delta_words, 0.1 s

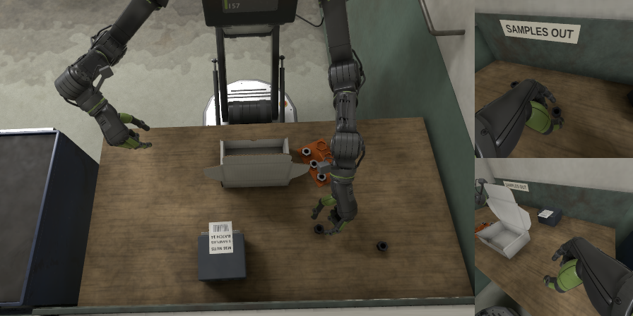R -285 803 414, 57 81 14, 23 0 -97, 22, tips 15 21 125, 15 72 125, 6 43 74, -10 40 66, -22 39 60. L 195 882 181, -49 80 -35, -57 1 82, 22, tips 15 -21 124, 15 -72 125, 6 -44 74, -10 -40 66, -21 -39 60. Base. Camera 1774, -3 92 39, 100 4 0

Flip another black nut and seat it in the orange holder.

R right 34 down 1 away 1 tipnear 7 ccw 6 tipleft 1t500500500i500500500m500500501r500500500l500500500 L right 1 down 14 near 4 tipaway 0 open 1t500500500i500501500m500500500r500500500l499500500
